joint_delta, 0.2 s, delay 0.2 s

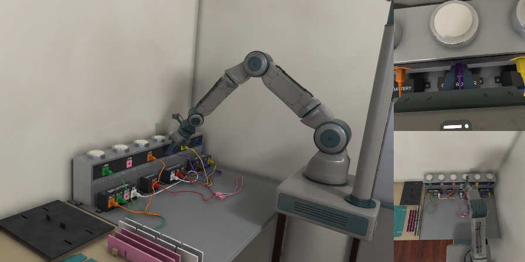R joints -3 48 2 93 -38 7 41, 742 49 134, 56 0 -83, 0 -100 0, 12. Torso joints 586. Camera -154 1229 573, 53 -82 -22, -83 -55 8

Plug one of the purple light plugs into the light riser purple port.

R488494483511501485508518
